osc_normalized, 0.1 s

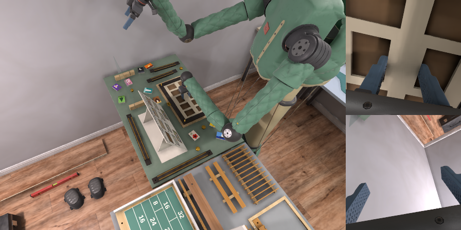R 912 -48 678, 64 0 -77, 0 100 -1, 110. L 568 -62 26, -3 0 -100, 91 40 -3, 48. Base. Camera 731 945 1267, -3 -56 -83, -100 5 1

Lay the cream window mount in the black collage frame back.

[0.005, 0.000, -0.003, 0.000, 0.000, 0.000, -1.00, -0.005, 0.004, -0.011, 0.000, 0.000, 0.000, 0.24, 0.000, 0.000, 0.000]
